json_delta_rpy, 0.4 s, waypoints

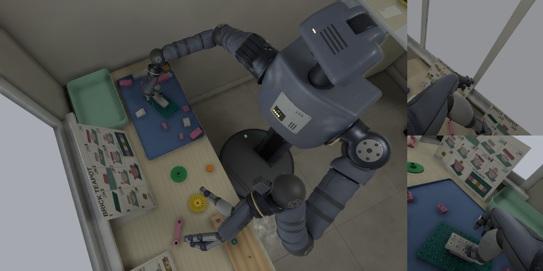R 346 -540 74, -2 19 -98, 100 10 0, 25, tips 15 19 124, 15 74 125, 7 44 70, -10 42 61, -22 41 55. L 552 50 542, 46 -75 -48, -84 -54 4, 96, tips 15 12 123, 21 -106 124, 4 -106 125, -13 -107 122, -28 -104 102. Base. Camera 558 85 1160, -23 -27 -93, -76 65 0

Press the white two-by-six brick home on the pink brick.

{"right": {"position": {"x": 5.4, "y": -0.4, "z": -14.8}, "rotation": {"roll": -0.5, "pitch": -0.2, "yaw": -0.1}, "thumb": {"thumb_x": 0.1, "thumb_y": 0.5, "thumb_z": 0.0}, "index": {"index_x": 0.1, "index_y": 0.1, "index_z": 0.0}, "middle": {"middle_x": -1.0, "middle_y": -0.2, "middle_z": 4.0}, "ring": {"ring_x": 0.0, "ring_y": -0.4, "ring_z": 3.4}, "little": {"little_x": 0.0, "little_y": -0.1, "little_z": 2.4}}, "left": {"position": {"x": -0.2, "y": 0.3, "z": 0.0}}, "base": {"forward": 0.3, "left": 0.0, "turn_left": 0.0}}
